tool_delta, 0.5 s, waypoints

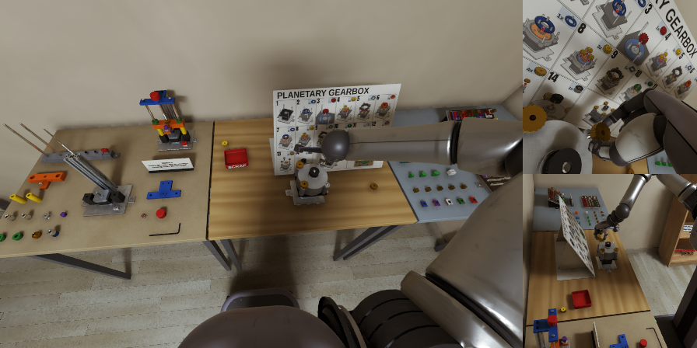R 198 529 404, 0 100 0, 42 0 91, 11, tips 12 22 104, 13 55 105, 6 37 55, -8 35 49. Base. Camera 669, 0 83 55, 100 0 0

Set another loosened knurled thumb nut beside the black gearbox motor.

R520488483500500512489t501507498i501493499m500500500r500500500
